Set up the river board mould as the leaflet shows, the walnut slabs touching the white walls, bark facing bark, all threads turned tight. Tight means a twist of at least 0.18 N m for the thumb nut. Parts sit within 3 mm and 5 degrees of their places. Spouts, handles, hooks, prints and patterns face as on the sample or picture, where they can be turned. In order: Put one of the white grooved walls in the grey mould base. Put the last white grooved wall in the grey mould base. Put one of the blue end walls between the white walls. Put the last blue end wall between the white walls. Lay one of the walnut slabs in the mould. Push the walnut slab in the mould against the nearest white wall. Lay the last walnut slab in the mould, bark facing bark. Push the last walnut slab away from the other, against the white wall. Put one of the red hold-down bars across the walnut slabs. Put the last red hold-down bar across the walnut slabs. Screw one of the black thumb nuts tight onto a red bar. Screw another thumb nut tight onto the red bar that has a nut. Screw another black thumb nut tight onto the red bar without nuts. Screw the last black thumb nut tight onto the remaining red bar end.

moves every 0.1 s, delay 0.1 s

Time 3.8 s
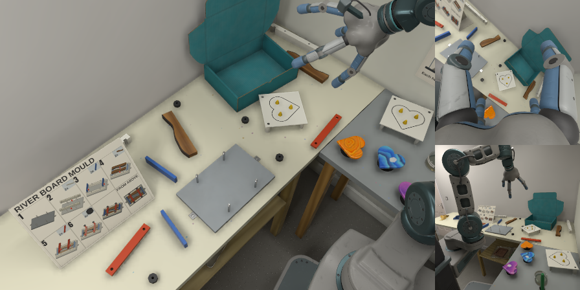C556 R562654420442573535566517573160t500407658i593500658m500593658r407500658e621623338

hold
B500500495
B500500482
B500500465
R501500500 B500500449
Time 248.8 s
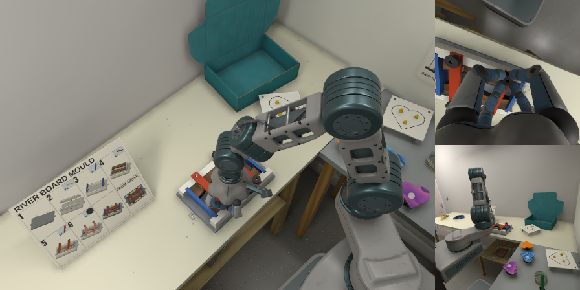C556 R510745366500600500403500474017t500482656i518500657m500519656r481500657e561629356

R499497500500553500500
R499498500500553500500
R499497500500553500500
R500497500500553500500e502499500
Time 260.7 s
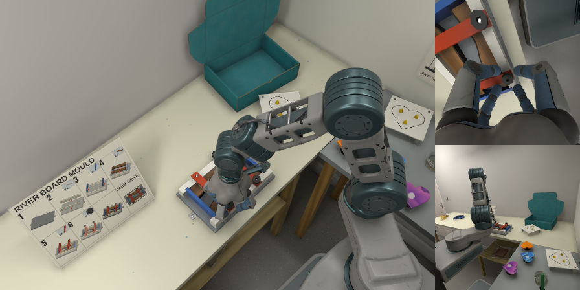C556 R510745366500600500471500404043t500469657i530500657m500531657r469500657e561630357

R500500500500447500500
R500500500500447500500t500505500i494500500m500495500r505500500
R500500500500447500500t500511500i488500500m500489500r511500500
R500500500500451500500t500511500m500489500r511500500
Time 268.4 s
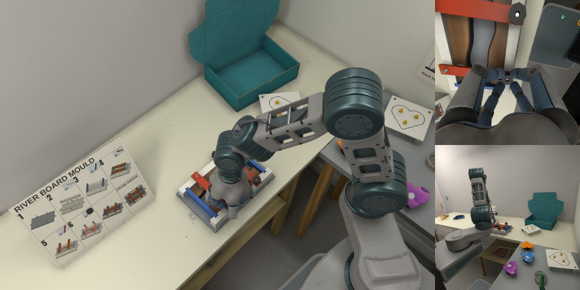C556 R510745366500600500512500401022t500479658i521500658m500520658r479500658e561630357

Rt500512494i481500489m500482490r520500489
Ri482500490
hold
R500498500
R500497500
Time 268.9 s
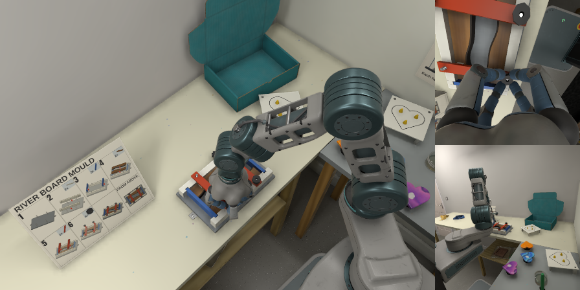C556 R510746366500600500517500401019t500481656i519500656m500519656r481500657e561630357

hold
Rt500513494i479500489m500480489r522500488
Rt500515492i477500486m500477486r524500485
Rt500517491i474500484m500474484r527500483
R500497500500512500500
R500497500500533500500t500516491
R500497500501548500500e503499499
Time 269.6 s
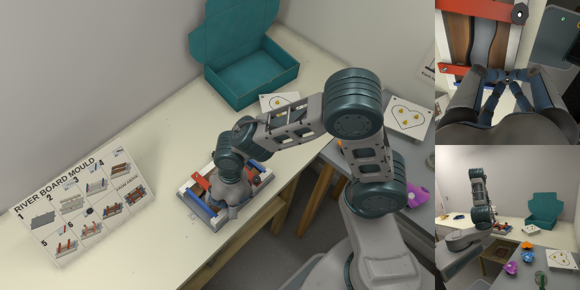C556 R510746366500600500511500401018t500481656i519500656m500518656r481500657e561630357

R500497500501553500500
R501497500500553500500
R500497500500553500500
R501497500500554500500
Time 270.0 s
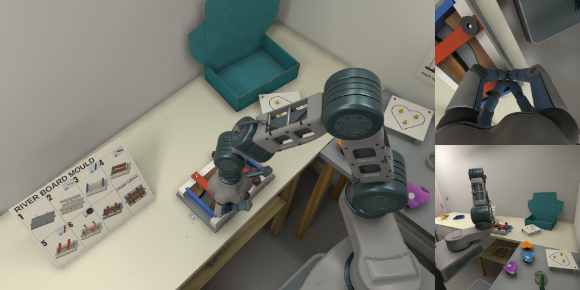C556 R510746366500600500449500414018t500481656i519500656m500518656r481500657e561630357

R501497500500554500500
R501497500500554500500
R501497500500554500500
R501497500500552500500
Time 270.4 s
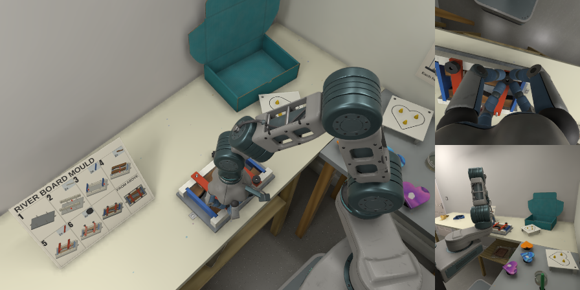C556 R510746366500600500403500476018t500481656i519500656m500518656r481500657e560629357

R501497500500550500500
R501497500500543500500e503500500
R500497500500530500500
R501497500500521500500
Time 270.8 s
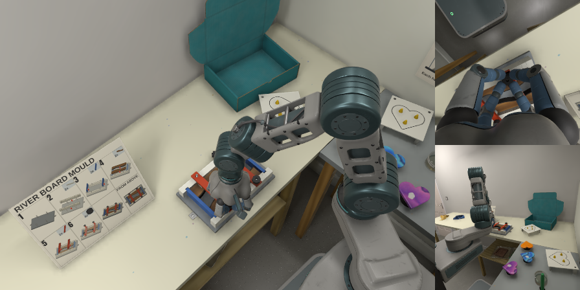C556 R510746366500600500416500555018t500481656i519500656m500518656r481500657e560629356

R500497499500518500500
R501497499500518500500
R501497500499518500500
R500497500499518500500
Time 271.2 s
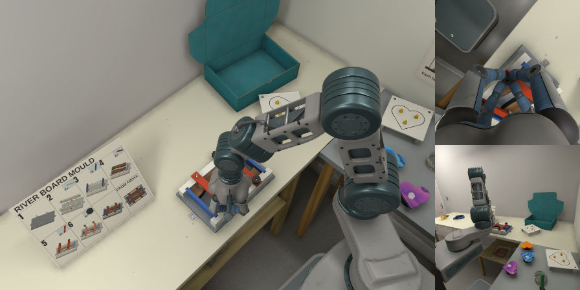C556 R510746366500600500436500577018t500481656i519500656m500518656r481500657e560629356

R501497499500518500500
R501497499500518500500
R500497499500518500500
R500497500500518500500
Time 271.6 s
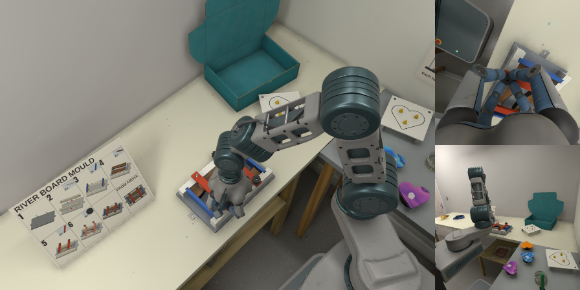C556 R510746366500600500455500589018t500481656i519500656m500518656r481500657e560628356

R500497500500519500500
R501497499500516500500
R501497499500511500500
R500497499500508500500
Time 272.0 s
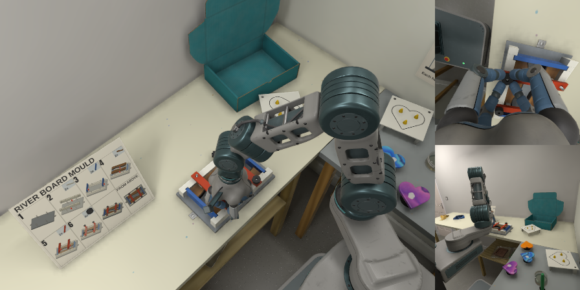C556 R510746366500600500482500598018t500481656i519500656m500518656r481500657e559628356

R500497499500507500500
R500500500500499500500
R500500500500497500500
hold
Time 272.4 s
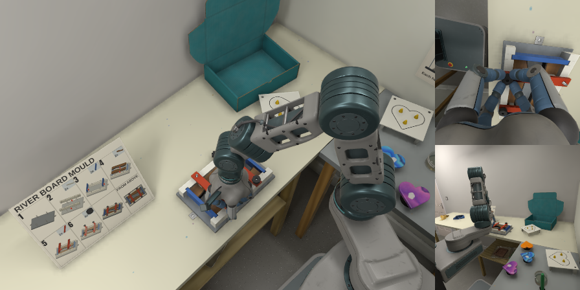C556 R510746366500600500490500599018t500481656i519500656m500518656r481500657e559628356

hold
hold
R500499500500507500500
R500499500500513500500
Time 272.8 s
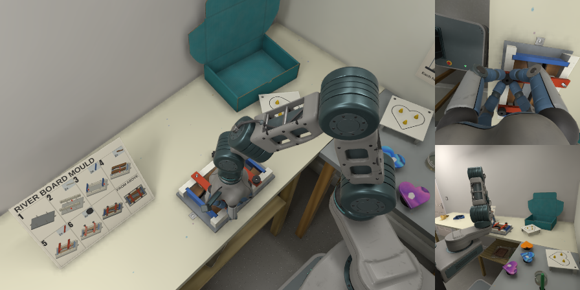C556 R510746366500600500488500599018t500481656i519500656m500518656r481500657e559628356

R500499500500510500500
Rt500515492i474499484m499474484r528499482
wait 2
Rt500508496i486499493m500486493r515499492
R500498500t500501500i499500500m500501500r499500500
Rt500498500i502500500m500502500r498500500
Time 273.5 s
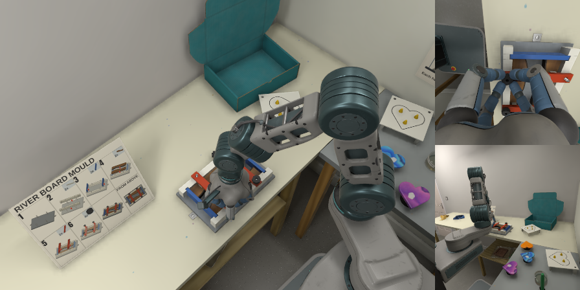C556 R510746366500600500498500600019t500480656i519500656m500518656r481500657e559628356

R501497500t500499500i501500500m500501500r500500499
R501489500t500498499i502500499m500501499r499500499
R500480501498499501500t500496500i505500500m500504500r495500500
R497474507495494502500t500483501i518500500m500518501r482500501
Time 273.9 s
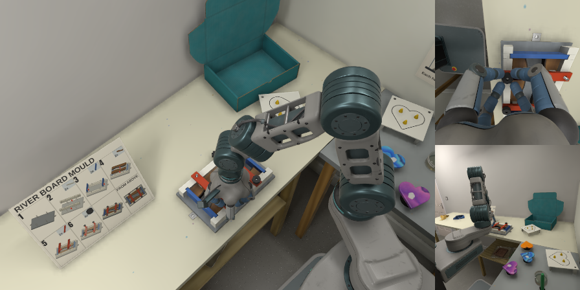C556 R511744366500600500498500600024t500478656i522500657m500521656r479500657e560627355

R495474515493489503500t500471501i529500501m500529501r471500501
R492481522492486504500i525500500m500526500r475500500
R490489527492486504500t500486500r484500500
R489496530492485505500m500507500
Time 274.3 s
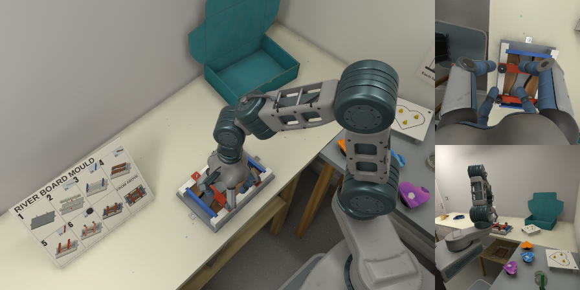C556 R509734370497600493487507599066t500456657i542500658m500541658r459500658e566626359

R489499530493485505500
R491501529493485506500t500499500i501500500
R491501529493486506500m500501500
R492501530494486507500
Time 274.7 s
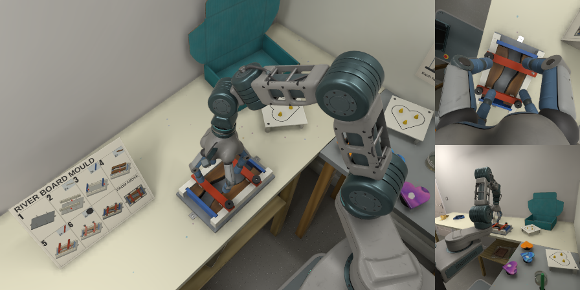C556 R503732383493597479462517591085t500448657i552500657m500552657r448500658e561631369

R492500529494486507500
R494500530494486508500
R495501531494486508500
R497502532494487509500
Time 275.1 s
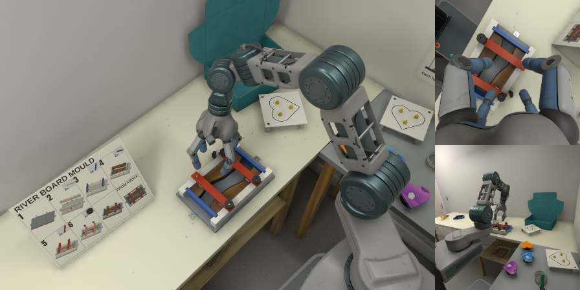C556 R499732395489594468442521579086t500447657i552500657m500553657r448500658e557639382

R499504531494487509500
R501512526494488509500
R501520518494491508500
R500520508496494505500
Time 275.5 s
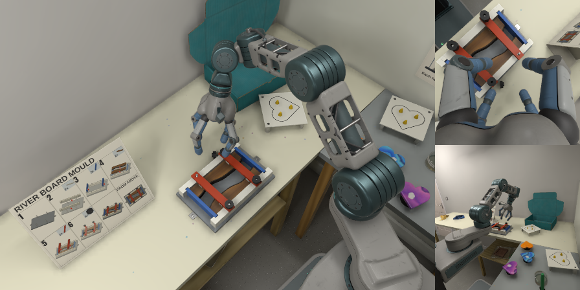C556 R498733407486590458427519565086t500447657i552500657m500553657r448500658e553652396

R500515502498497503500
R500507499
R500502500
hold
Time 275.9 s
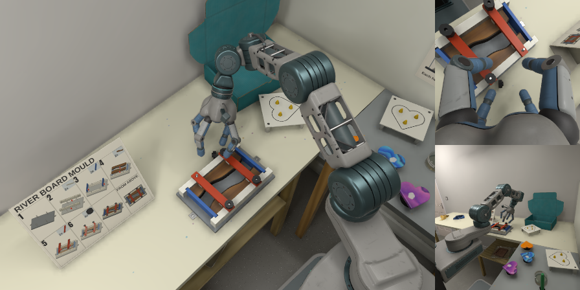C556 R499741410483586452420517558086t500447657i552500657m500553657r448500658e552660401

hold
hold
hold
R500501500
hold
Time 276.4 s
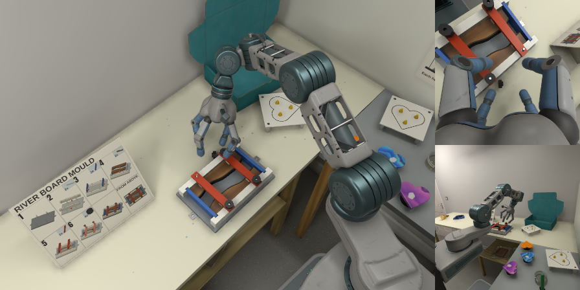C556 R498741410483586452421517558086t500447657i552500657m500553657r448500658e552659401

hold
hold
R499505499499499500500
R498510498499498500500
R497513496
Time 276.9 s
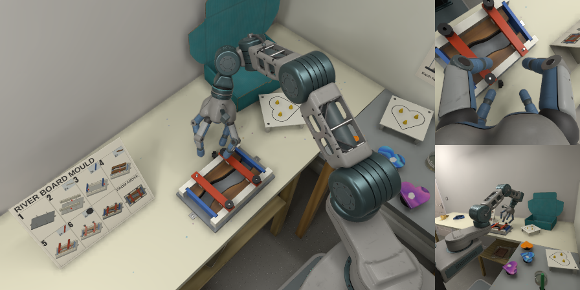C556 R498742410484586452420517558086t500447657i552500657m500553657r448500658e552660401

R497513494
R498512494
R498509496
R497504498
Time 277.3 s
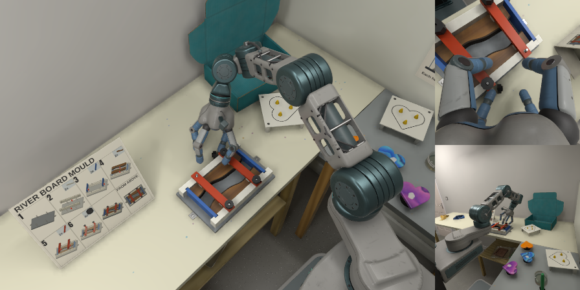C556 R497747408484586451420518557086t500447657i552500657m500553657r448500658e551662401

R496501499
R495499500
R494499500
R494499500
